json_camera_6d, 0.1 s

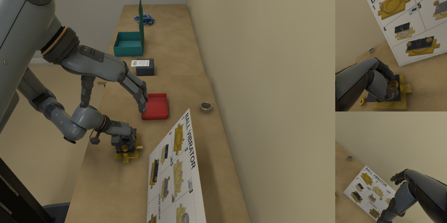R -115 -24 477, 1 74 68, 99 -9 9, 96, tips 17 -13 122, 29 106 123, 6 107 125, -18 107 121. L -170 139 902, 1 75 66, -91 28 -32, 20, tips 16 -26 124, 25 -63 124, 6 -62 123, -13 -42 57. Base. Camera 778, -1 -74 -68
{"right": {"position": [-0.115, -0.024, 0.477], "rotation": [-0.123, -0.671, 0.731, 0.992, -0.087, 0.087], "gripper": 0.096, "thumb": [0.017, -0.013, 0.122], "index": [0.029, 0.106, 0.123], "middle": [0.006, 0.107, 0.125], "ring": [-0.018, 0.107, 0.121]}, "left": {"position": [-0.170, 0.139, 0.902], "rotation": [0.424, 0.593, -0.685, -0.906, 0.283, -0.315], "gripper": 0.020, "thumb": [0.016, -0.026, 0.124], "index": [0.025, -0.063, 0.124], "middle": [0.006, -0.062, 0.123], "ring": [-0.013, -0.042, 0.057]}, "base": [0.000, 0.000, 0.000]}

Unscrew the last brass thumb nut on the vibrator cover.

{"right": {"position": [-0.115, -0.025, 0.479], "rotation": [-0.122, -0.671, 0.731, 0.992, -0.087, 0.086], "gripper": 0.096, "thumb": [0.017, -0.013, 0.122], "index": [0.029, 0.106, 0.124], "middle": [0.006, 0.107, 0.125], "ring": [-0.018, 0.107, 0.121]}, "left": {"position": [-0.169, 0.136, 0.901], "rotation": [0.304, 0.631, -0.714, -0.953, 0.205, -0.224], "gripper": 0.021, "thumb": [0.018, -0.026, 0.123], "index": [0.025, -0.064, 0.124], "middle": [0.006, -0.063, 0.123], "ring": [-0.013, -0.041, 0.057]}, "base": [0.000, 0.000, 0.000]}
